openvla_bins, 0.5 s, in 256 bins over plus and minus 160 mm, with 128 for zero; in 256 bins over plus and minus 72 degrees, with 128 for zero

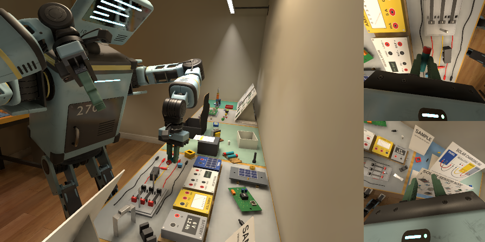R -188 -42 463, 48 87 -9, 21 -21 -96, 36. L -36 150 818, -5 95 30, -86 -19 48, 17. Base. Camera 505, 5 -96 -29

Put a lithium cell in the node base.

128 128 128 128 128 128 83 55 145 77 128 113 123 0 128 128 128
